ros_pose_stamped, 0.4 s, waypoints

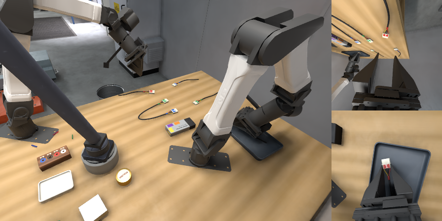R 244 -420 18, 26 38 -89, 84 -55 1, 20. L 394 -23 107, 11 -64 -76, 99 14 2, 40. Camera -273 -209 464, 76 7 -64, 13 -99 6
right_pose: {position: {x: 0.2437, y: -0.4195, z: 0.0179}, orientation: {x: -0.854, y: -0.465, z: -0.209, w: 0.107}}
right_gripper: {position: 0.0197}
left_pose: {position: {x: 0.3939, y: -0.0229, z: 0.1073}, orientation: {x: 0.617, y: 0.707, z: -0.220, w: 0.267}}
left_gripper: {position: 0.0402}

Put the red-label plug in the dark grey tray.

right_pose: {position: {x: 0.2436, y: -0.4196, z: 0.0180}, orientation: {x: -0.854, y: -0.465, z: -0.209, w: 0.107}}
right_gripper: {position: 0.0098}
left_pose: {position: {x: 0.3861, y: -0.0054, z: 0.1094}, orientation: {x: 0.623, y: 0.717, z: -0.206, w: 0.236}}
left_gripper: {position: 0.0398}
